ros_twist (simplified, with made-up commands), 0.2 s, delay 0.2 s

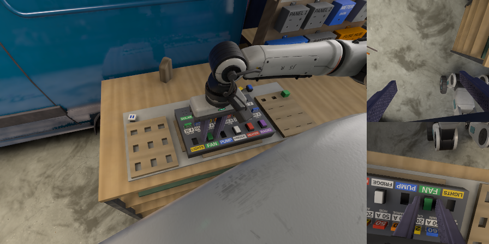R 340 -238 62, 0 0 -100, 21 98 0, 32. L 349 400 276, 0 0 -100, 20 -98 0, 128. Base. Head -28 53. Camera 135 -34 505, 53 -28 -80, -47 -88 0

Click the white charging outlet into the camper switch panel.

right_twist: {linear: {x: 0.060, y: 0.053, z: 0.101}, angular: {x: 0.00, y: 0.00, z: -0.13}}
right_gripper: {position: 0.032}
left_twist: {linear: {x: 0.000, y: 0.000, z: 0.000}, angular: {x: 0.00, y: 0.00, z: 0.00}}
left_gripper: {position: 0.128}
cmd_vel: {linear: {x: 0.000, y: 0.000}, angular: {z: 0.00}}
head: {pan: 0.00, tilt: 0.00}
